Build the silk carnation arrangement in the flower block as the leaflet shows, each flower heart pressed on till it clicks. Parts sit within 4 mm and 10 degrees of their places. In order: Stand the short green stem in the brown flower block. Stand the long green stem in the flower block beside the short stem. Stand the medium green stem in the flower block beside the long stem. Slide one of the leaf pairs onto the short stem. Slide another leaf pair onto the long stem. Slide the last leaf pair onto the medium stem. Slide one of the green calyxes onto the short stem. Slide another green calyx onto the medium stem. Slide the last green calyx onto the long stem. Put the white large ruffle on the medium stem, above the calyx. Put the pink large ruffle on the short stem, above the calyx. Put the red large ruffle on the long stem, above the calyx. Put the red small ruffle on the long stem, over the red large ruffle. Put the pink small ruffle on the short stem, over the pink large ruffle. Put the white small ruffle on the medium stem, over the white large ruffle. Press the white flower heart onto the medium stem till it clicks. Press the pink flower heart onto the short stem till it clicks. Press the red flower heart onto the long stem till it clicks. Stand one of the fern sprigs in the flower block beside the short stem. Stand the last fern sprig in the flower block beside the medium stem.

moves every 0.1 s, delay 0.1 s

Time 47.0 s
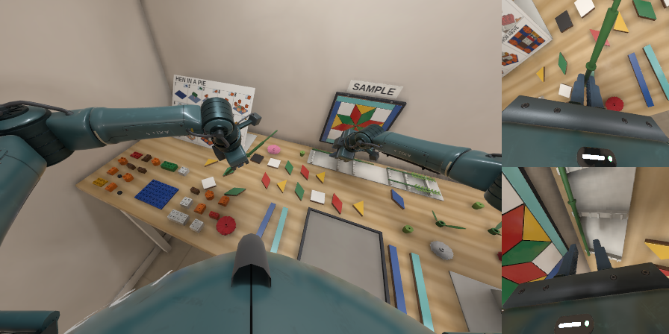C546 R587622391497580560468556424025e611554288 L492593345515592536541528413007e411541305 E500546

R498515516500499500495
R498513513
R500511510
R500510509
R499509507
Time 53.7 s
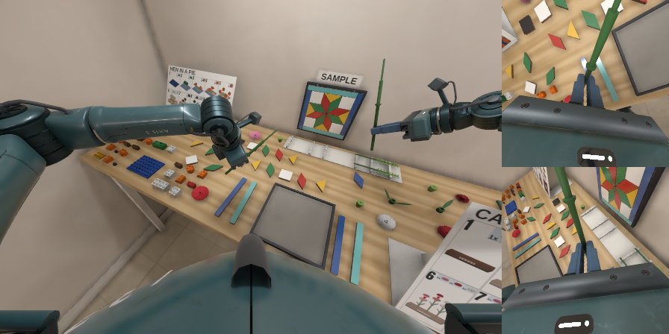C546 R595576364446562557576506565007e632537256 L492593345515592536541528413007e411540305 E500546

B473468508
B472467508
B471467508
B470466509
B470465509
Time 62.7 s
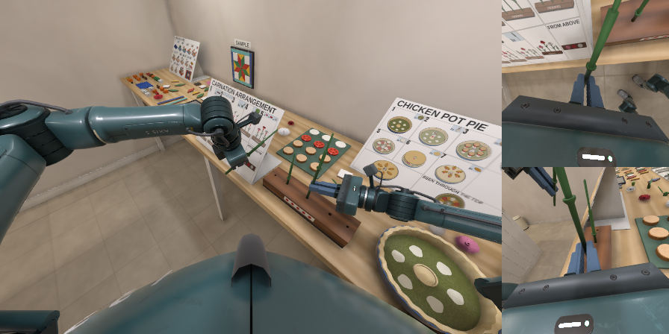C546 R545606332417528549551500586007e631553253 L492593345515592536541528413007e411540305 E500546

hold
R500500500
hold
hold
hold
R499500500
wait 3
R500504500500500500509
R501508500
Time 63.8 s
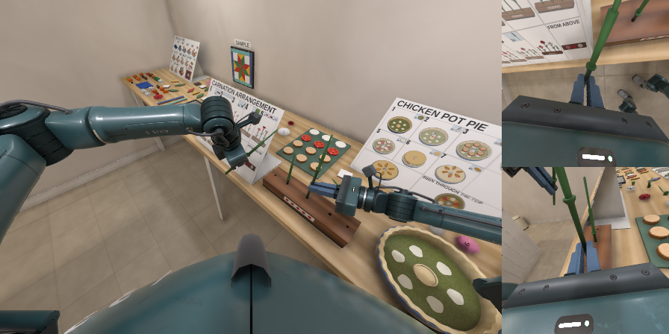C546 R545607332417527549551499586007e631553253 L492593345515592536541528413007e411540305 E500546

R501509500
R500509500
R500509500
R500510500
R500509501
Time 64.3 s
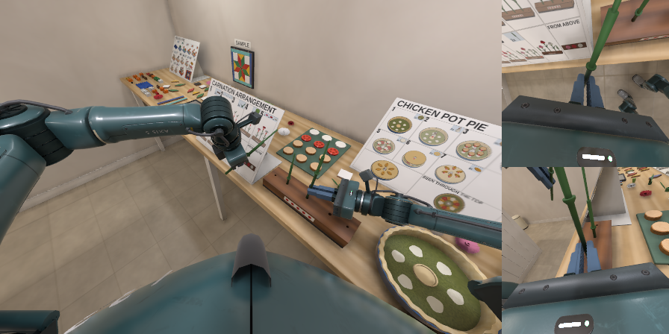C546 R545611332417527549551500586008e630556254 L492593345515592536541528413007e411540305 E500546

R500507500
R500504500
hold
hold
R500500500500500500514
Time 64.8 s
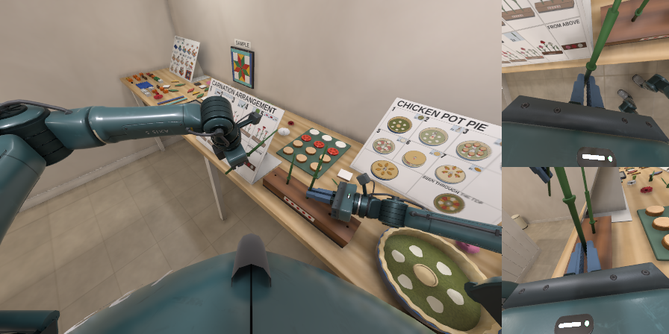C546 R545614332417527549551500586008e630558254 L492593345515592536541528413007e411540305 E500546

hold
hold
hold
R502499499 L502500499
R510496494 L510500493500501497500
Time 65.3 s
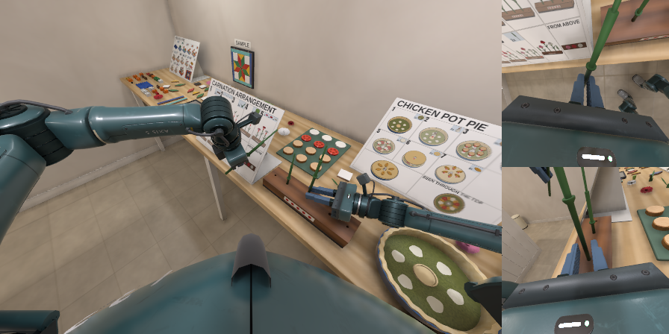C546 R545614332417527549551500586022e630558254 L492593345515592536541528413007e411540305 E500546

R519493490 L520500485500502494500
R527485495499500499503 L531499476500503491500
R532480504498499497505 L540498471500504489500
R534487514497496492500 L544499468500505488500
R534498520494494487503 L545500467500505488500
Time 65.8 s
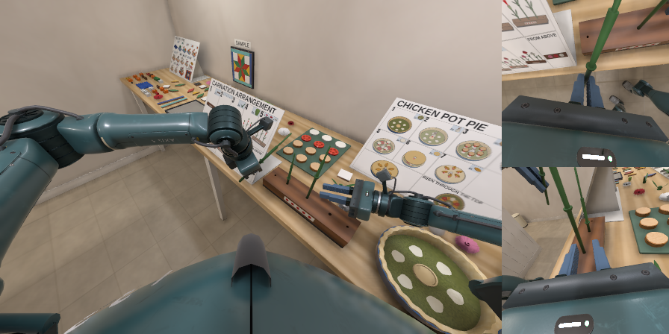C546 R556608330418530549551500586027e633550248 L505592335528589535540522411007e415544307 E500546

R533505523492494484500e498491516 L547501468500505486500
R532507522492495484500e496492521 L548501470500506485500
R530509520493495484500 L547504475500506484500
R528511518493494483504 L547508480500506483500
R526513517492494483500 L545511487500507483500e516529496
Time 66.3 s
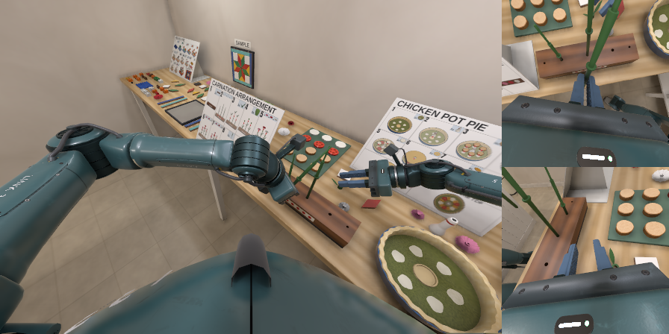C546 R574611342426558534540498591030e631545256 L531593318553579531536512407007e426554309 E500546

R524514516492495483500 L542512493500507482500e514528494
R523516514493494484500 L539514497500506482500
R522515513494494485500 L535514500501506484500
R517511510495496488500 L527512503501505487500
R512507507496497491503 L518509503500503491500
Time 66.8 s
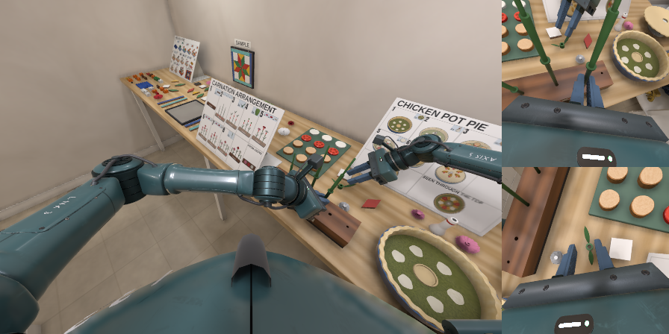C546 R588618350445582517529500596034e626544270 L553599314579557523526502404007e435569305 E500546

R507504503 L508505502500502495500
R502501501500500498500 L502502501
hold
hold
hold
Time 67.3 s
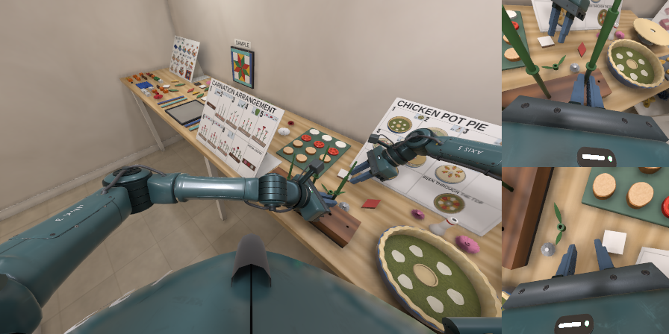C546 R591620352452587513527500596034e624544274 L558602315584550520523500403007e436574303 E500546

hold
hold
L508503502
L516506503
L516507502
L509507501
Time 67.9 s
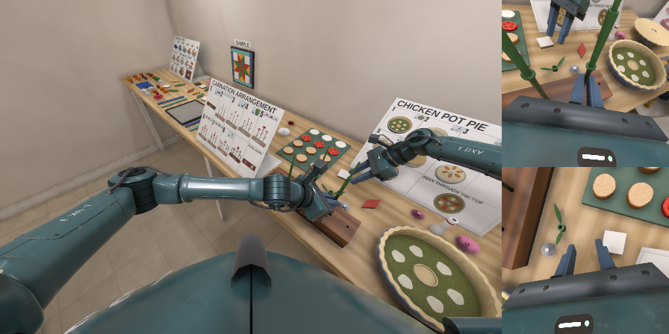C546 R591620352452587513527500596037e624544274 L562603315584550520523500403007e440574303 E500546

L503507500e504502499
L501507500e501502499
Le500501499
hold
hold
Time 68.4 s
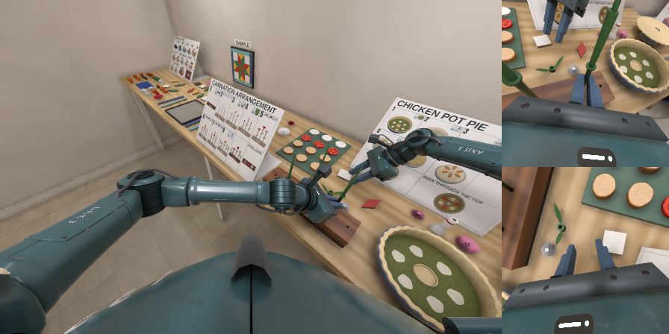C546 R591620352452587513527500596037e624544274 L564606316584550520523500403007e442576303 E500546

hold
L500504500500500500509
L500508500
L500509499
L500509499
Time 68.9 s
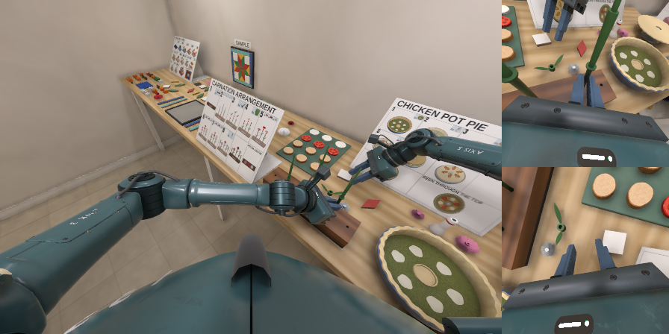C546 R591620352452587513527500596037e624544274 L564609316584550520523500403007e443577302 E500546

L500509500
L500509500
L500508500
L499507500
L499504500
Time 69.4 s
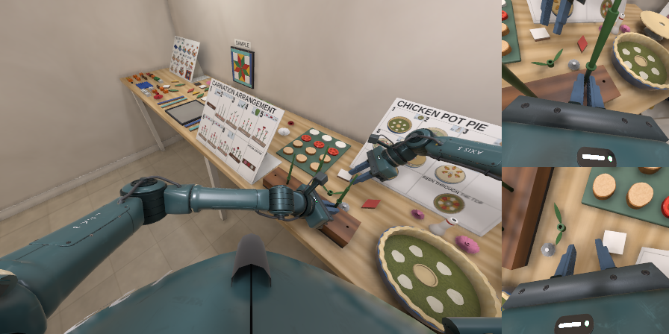C546 R591620352452587513527500596037e624544274 L564613316584550520523500403008e443579301 E500546

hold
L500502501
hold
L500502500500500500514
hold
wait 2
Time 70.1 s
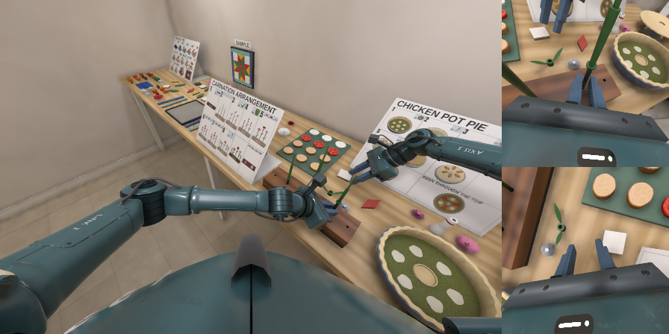C546 R591620352452587513527500596037e624544274 L564614316585550520523500403017e442580300 E500546

L498499500
R499500495500501500500 L491494498
R497500490500502500500 L481488496e481494503
R498499492500502500500 L470483496500499501500e470488505
L462480497499499502500e463484504
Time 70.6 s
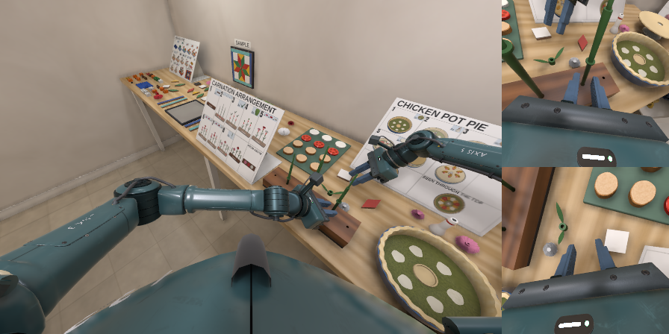C546 R591620350452587514529500596037e625544272 L560611315585550520523500403022e438579300 E500546

L456478500499499503500e459479503
L453479502499500504503
L451484503498500504500
L449489503498499504500
L447495503499499504500e454473488
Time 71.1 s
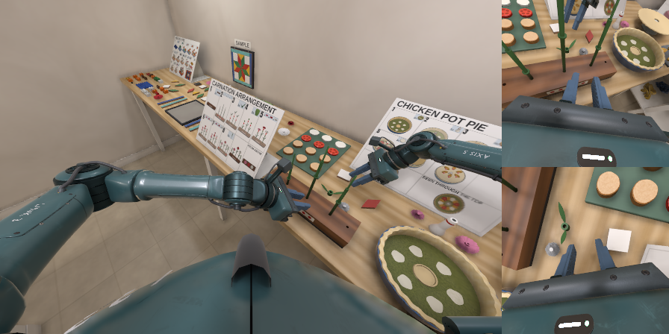C546 R591620349453587514529500596037e625544271 L536601315581555520524500403025e416568301 E500546

L447499503499499504500
L447500503498499504500
L447501503498499504500
L447501503499499504503e462471473
L447501503499500504500e464471470
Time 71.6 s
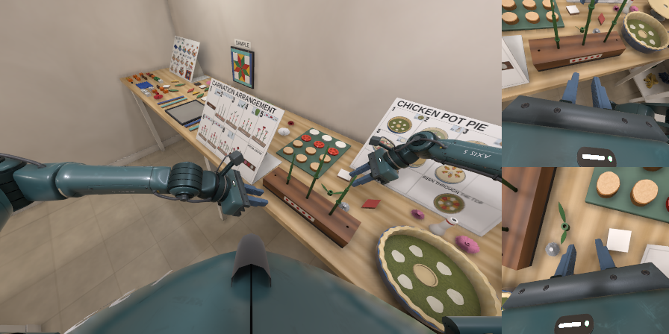C546 R591620349452587514529500596037e625543271 L507600317576561521527499404025e392554291 E500546

L447501504498500504500e468476467
L447501504498499504500
L446501504499499504500
L446501503499499504500
L447501504499499504500
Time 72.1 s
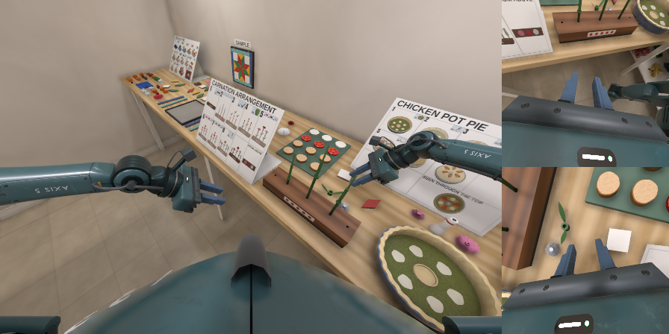C546 R591620349452587514529500596037e625543271 L478600319571567521529500404028e375543272 E500546

L447501503498499504503
L447502503498499504500
L447502503499499504500
L447502503499500504500
L447502504499500504500
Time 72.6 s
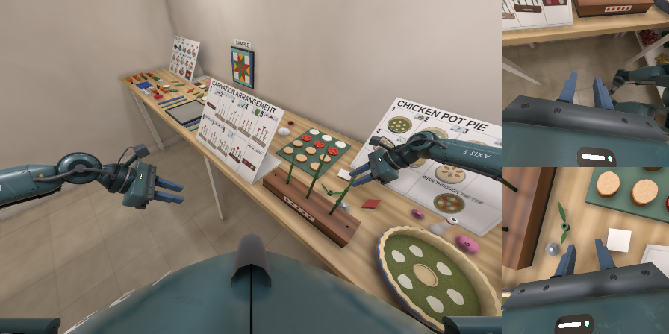C546 R591620349453587514529500596037e625543271 L448601320566572521531500405031e367542251 E500546

L447503504499499504500
L447503503498499504500
L447503503498499505500
L447503503499499505503
L447503503499499504500
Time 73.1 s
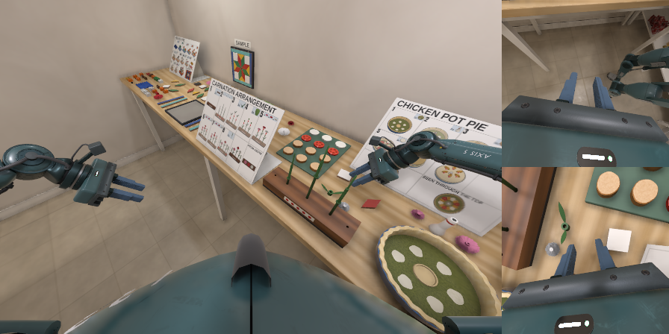C546 R591620349453587514529500596037e625543271 L419602323560578520532500405031e365540241 E500546

L446503503499499504500
L447504503499499504500
L447504503498499504500
L447504503498499504500
L447503503499499505503
